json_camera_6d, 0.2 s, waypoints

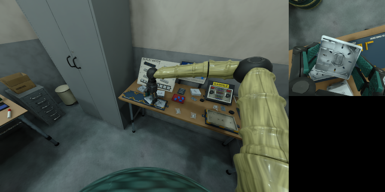R 58 19 827, 0 76 65, -56 -54 63, 85. Base. Camera 1436, 0 -76 -65
{"arm": {"position": [0.058, 0.019, 0.827], "rotation": [-0.828, 0.364, -0.426, -0.561, -0.538, 0.630], "gripper": 0.085}, "base": [0.000, 0.000, 0.000]}

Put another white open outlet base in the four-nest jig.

{"arm": {"position": [0.058, 0.019, 0.828], "rotation": [-0.830, 0.359, -0.426, -0.557, -0.538, 0.633], "gripper": 0.075}, "base": [0.027, 0.000, 0.013]}
